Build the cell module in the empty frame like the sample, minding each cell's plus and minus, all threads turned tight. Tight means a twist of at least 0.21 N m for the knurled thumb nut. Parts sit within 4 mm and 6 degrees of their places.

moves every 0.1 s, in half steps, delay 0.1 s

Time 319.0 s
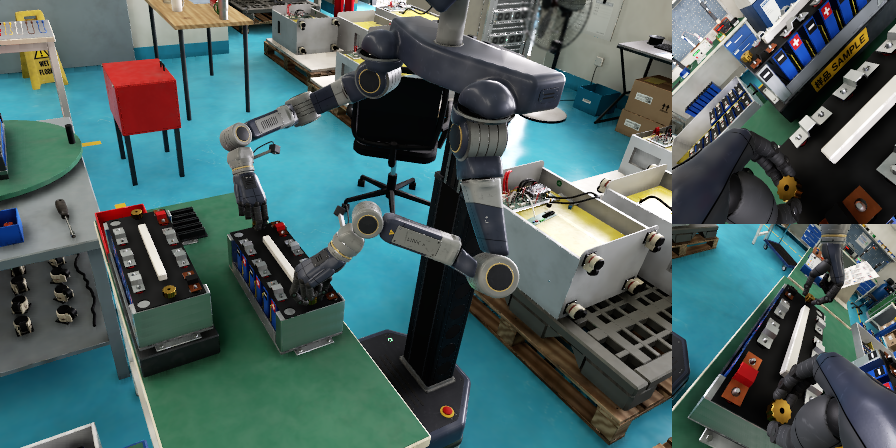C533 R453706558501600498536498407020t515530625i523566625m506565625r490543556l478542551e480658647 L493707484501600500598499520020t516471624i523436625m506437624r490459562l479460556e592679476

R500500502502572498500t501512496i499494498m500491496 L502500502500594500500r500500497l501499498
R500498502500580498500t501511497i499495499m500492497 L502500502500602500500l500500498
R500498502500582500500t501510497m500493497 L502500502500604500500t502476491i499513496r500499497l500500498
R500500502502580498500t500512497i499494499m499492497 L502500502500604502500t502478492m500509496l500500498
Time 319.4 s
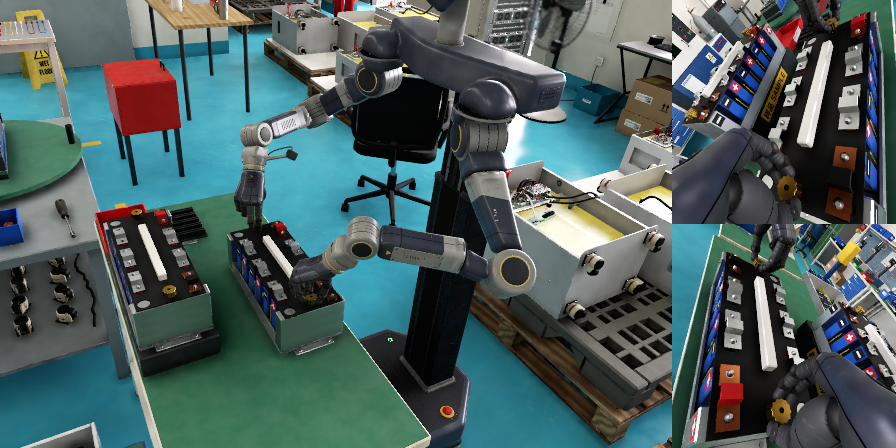C533 R453707558501600498479499402020t516530625i524566625m507565625r490543556l478542551e491663653 L493707484501600499585499448020t515471624i523436625m506437624r490459559l479460554e590664459

R500500502502580498500t500513496i499493498m499491496 L502500502502606502500t501480493i499512496r500499497l500499498
R500498502500582500500 L502500502500606500500t501482494i498511497m500508497r500499498l500499498
R498498502500582500500m500492497 L502500502500606500500t501483495
R498498502502580500500t500514496 L502498502500606500500t501484495i498510497m500508497r500499499l500499499
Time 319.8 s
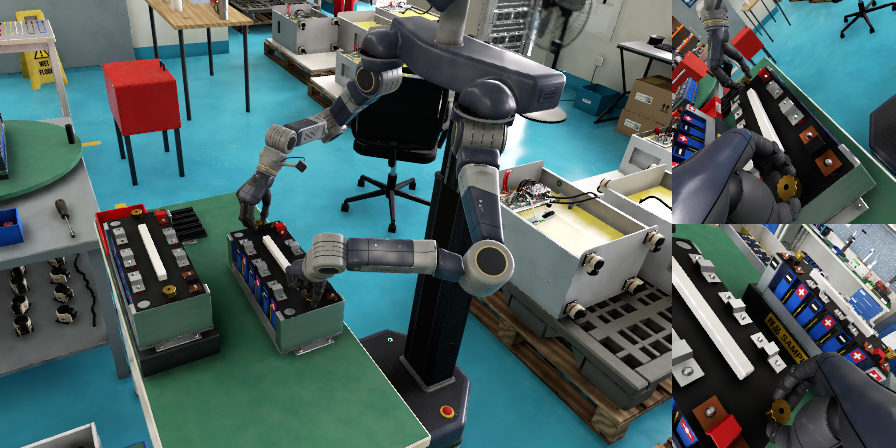C533 R453707558502600497426500432020t516530625i524565625m506564624r490543556l478542551e502675647 L493707484500600500521500402020t515471624i524436625m506437624r490458557l478459551e571656453

R498498502502580500500t500516495i499493498m500491497e519546433 L502500502500604500500t501486496i498509497m500506498r500499499e394456501
R499498504502582500500t500517495 L502500500498604500500t501491498i499507498m500504499
R499498504502582500500 L502498500498604500500
R499498504502582500500t500516495i498494498e478514429 L504500499500604500500t501489497i499508498m500505498e413462525
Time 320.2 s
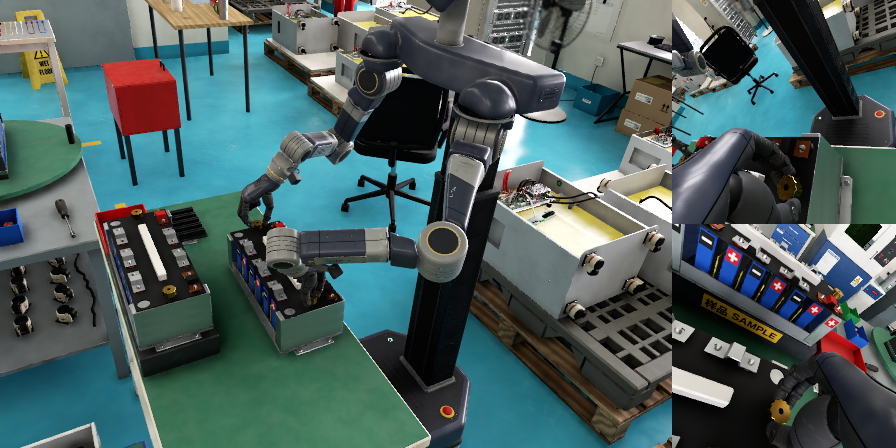C533 R453707558502600497401502488020t515529625i524565625m506564625r490543556l478542551e505684631 L493707484499600500445500417021t515472624i524436625m506436625r490457556l478458551e549647455

R499498504502578500500m500492497 L502500500500602500500t502486496i498509497m500507497e425452523
R497498505502562500500t500515496m500493497 L502498500498582500500t503484495i498509497e442454518
R499498504502546500500i499495499 L502498500498558500500t503481494i498511496m500509496
R499498504502526500500t500517495 L502498500500532500500t503480493i499512496
